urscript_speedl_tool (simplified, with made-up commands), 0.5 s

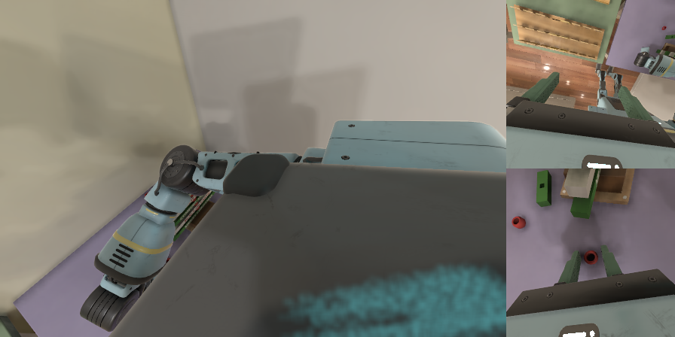R -280 603 178, 4 79 62, 100 0 -6, 38. L -418 12 -253, 0 100 0, 46 0 89, 110. Base. Head -63 45. Camera 621, 0 71 71, 100 0 0

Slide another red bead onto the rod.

right: speedl(in_tool([-0.003, 0.000, 0.004, 0.00, 0.00, 0.00]), a=5)
right: rq_move(227)
left: speedl(in_tool([0.000, 0.000, 0.000, 0.00, 0.00, 0.00]), a=5)
left: rq_move(0)
set_base([0.000, 0.000, 0.000])
set_head([0.00, 0.00])
